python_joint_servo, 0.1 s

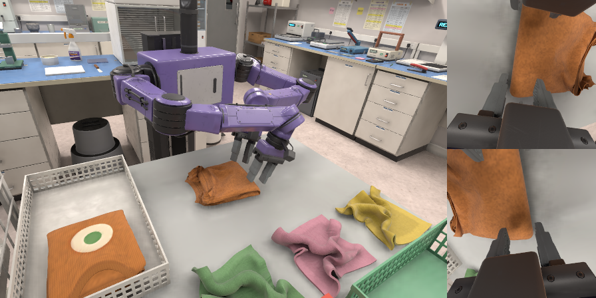R joints 91 6 83 79 -40 -133 -43, 468 -13 830, -10 -36 -93, 24 90 -38, 42. L joints 70 46 98 137 -90 -84 103, 352 16 830, 18 -42 -89, -23 -90 37, 42. Torso joints 648. Base. Camera 894 -528 1319, -65 56 -51, 63 78 5
right.servo_j([1.582, 0.105, 1.445, 1.378, -0.695, -2.321, -0.759])
right.gripper.move(0.042)
left.servo_j([1.220, 0.807, 1.715, 2.386, -1.577, -1.461, 1.792])
left.gripper.move(0.042)
torso.move(0.648)
base.move(0.000, 0.000, 0.000)

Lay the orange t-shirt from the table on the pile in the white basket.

right.servo_j([1.543, 0.114, 1.440, 1.385, -0.753, -2.291, -0.776])
left.servo_j([1.181, 0.799, 1.684, 2.373, -1.650, -1.432, 1.783])
